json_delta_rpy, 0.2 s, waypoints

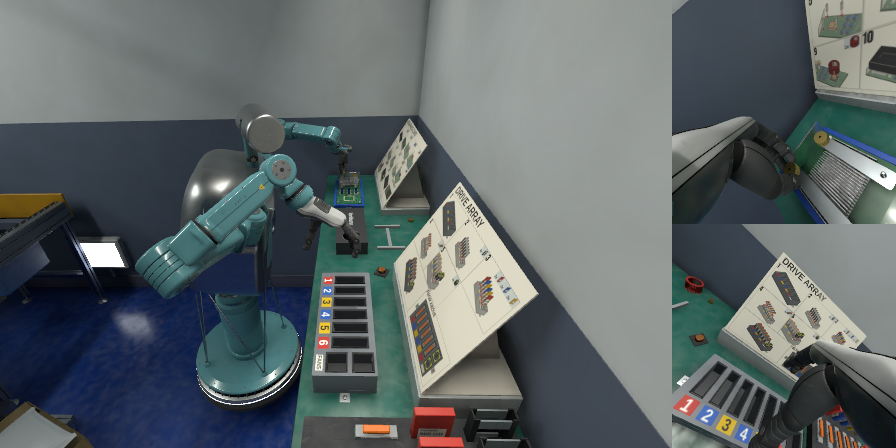R 339 -419 241, 0 0 -100, 94 -35 0, 96, tips 15 -12 123, 21 106 124, 4 106 125. L 526 458 78, 0 0 -100, -45 -89 0, 15, tips 15 -31 124, 24 -60 126, 6 -60 126. Base. Camera 255 -1069 701, 13 85 -52, 99 -17 -3

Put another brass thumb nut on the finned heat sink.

{"right": {"thumb": {"thumb_x": 0.0, "thumb_y": 0.1, "thumb_z": 0.0}, "index": {"index_x": 0.0, "index_y": -0.1, "index_z": 0.0}}, "left": {"position": {"x": 0.8, "y": -0.5, "z": 1.0}, "grip": 0.00, "thumb": {"thumb_x": 0.9, "thumb_y": -7.6, "thumb_z": -2.6}, "index": {"index_x": -0.9, "index_y": 4.6, "index_z": -1.8}, "middle": {"middle_x": -0.1, "middle_y": 3.0, "middle_z": -0.9}}}
